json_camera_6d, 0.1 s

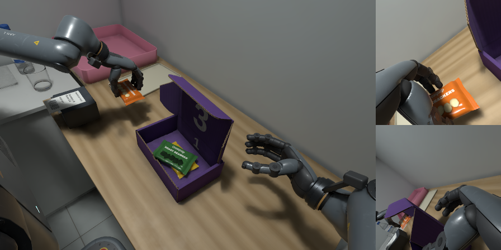R 144 63 476, -95 -16 28, 32 -55 78, 67, tips 17 5 124, 27 88 125, 6 89 125, -16 89 121. L -200 -121 698, -4 73 69, -77 42 -48, 59, tips 17 -6 124, 27 -81 125, 6 -82 125, -16 -82 121. Base. Camera 551, 8 -71 -70
{"right": {"position": [0.144, 0.063, 0.476], "rotation": [-0.030, -0.824, -0.566, 0.318, -0.545, 0.776], "gripper": 0.067, "thumb": [0.017, 0.005, 0.124], "index": [0.027, 0.088, 0.125], "middle": [0.006, 0.089, 0.125], "ring": [-0.016, 0.089, 0.121]}, "left": {"position": [-0.200, -0.121, 0.698], "rotation": [0.641, 0.545, -0.541, -0.767, 0.421, -0.484], "gripper": 0.059, "thumb": [0.017, -0.006, 0.124], "index": [0.027, -0.081, 0.125], "middle": [0.006, -0.082, 0.125], "ring": [-0.016, -0.082, 0.121]}, "base": [0.000, 0.000, 0.000]}

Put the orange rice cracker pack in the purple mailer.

{"right": {"position": [0.144, 0.063, 0.476], "rotation": [-0.031, -0.823, -0.566, 0.319, -0.545, 0.775], "gripper": 0.067, "thumb": [0.017, 0.005, 0.124], "index": [0.027, 0.088, 0.125], "middle": [0.006, 0.089, 0.125], "ring": [-0.016, 0.089, 0.121]}, "left": {"position": [-0.194, -0.117, 0.693], "rotation": [0.630, 0.550, -0.549, -0.776, 0.423, -0.467], "gripper": 0.044, "thumb": [0.017, -0.020, 0.123], "index": [0.027, -0.076, 0.124], "middle": [0.006, -0.078, 0.124], "ring": [-0.016, -0.079, 0.121]}, "base": [0.000, 0.000, 0.000]}
